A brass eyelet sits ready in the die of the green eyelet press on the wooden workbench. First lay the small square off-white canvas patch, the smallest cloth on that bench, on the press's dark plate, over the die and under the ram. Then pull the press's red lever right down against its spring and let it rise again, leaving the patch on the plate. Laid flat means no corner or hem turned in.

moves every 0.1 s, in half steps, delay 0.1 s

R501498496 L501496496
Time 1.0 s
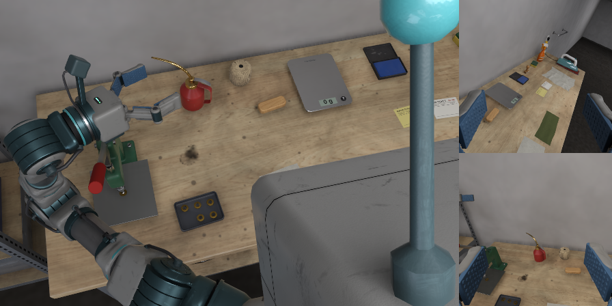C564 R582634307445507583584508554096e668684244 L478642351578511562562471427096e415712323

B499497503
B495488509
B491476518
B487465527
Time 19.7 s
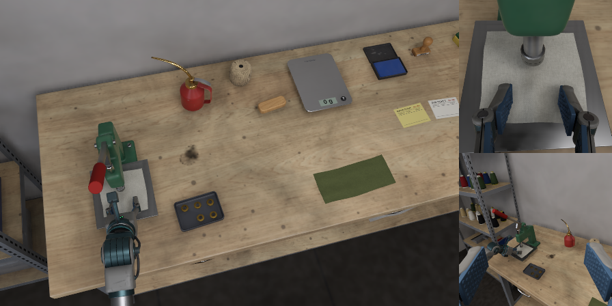C564 R610634281420507559560508580096e712684251 L440771342486564576598500519052e464745222

L517430440506496502500
L519424433506496502504
L520420429506494502500
L520416431508494502505
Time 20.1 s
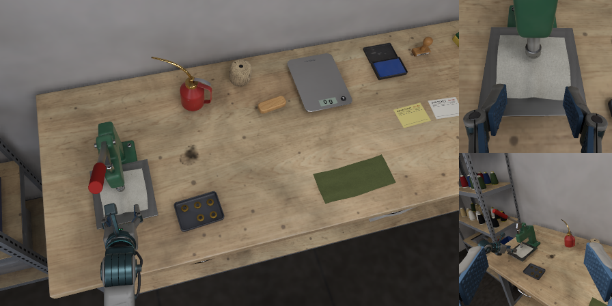C564 R610634280420507559560508580096e712684251 L443757330483561578598500521062e463745211

L517412438508496502500
L515406448506496502500
L512400458502496501500
L509396467498498499500
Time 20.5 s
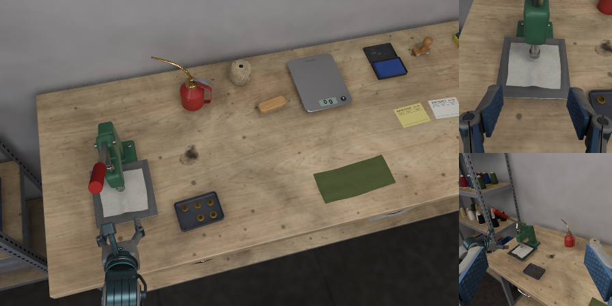C564 R610634280420507559560508580096e712684251 L447738316479556580597500525067e463744202

L506394479496500499500
L506392487496500499500
L504390493496500499500
L501390498494500498500
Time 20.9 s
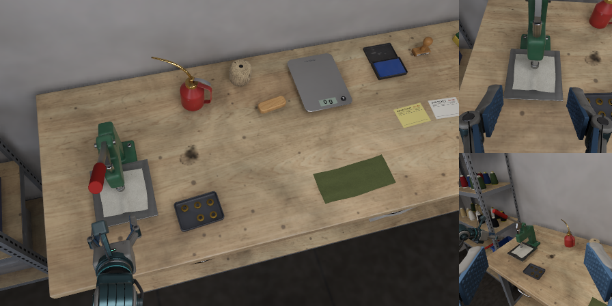C564 R610634280420507559560508580096e712684251 L448716311479558579597500526067e456735207

L497396510494500498500
L495404524494500498500
L490426543492500498500
L487450554490500497500
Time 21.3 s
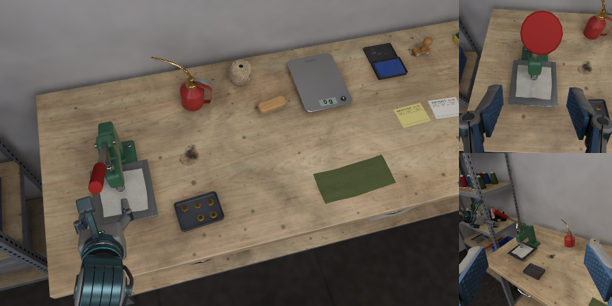C564 R610634280420507559560508580096e712684251 L447694314480562576597500526067e446717218

L487468553492500498500
L490482543
L496492522500500500500
hold
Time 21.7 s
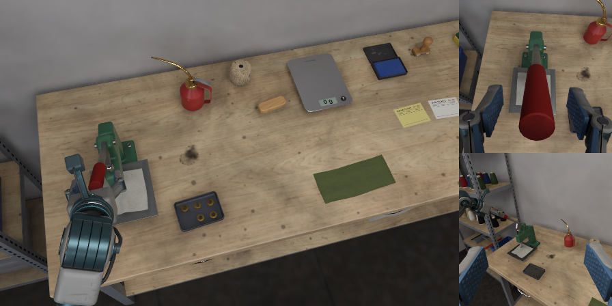C564 R610634280420507559560508580096e712684251 L444687326481567572596500526067e442698224

hold
hold
hold
L502496499
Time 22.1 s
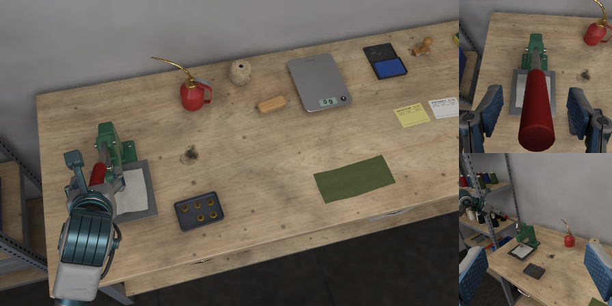C564 R610634280420507559560508580096e712684251 L444687326481567572597500526067e442698224

L505498497500502500470
L508502494
L508502492
hold
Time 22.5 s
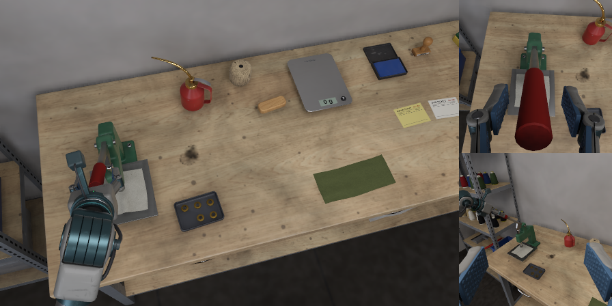C564 R610634280420507559560508580096e712684251 L445688326481567572597500525048e442699224

hold
L503498497500500500462
hold
L503496497
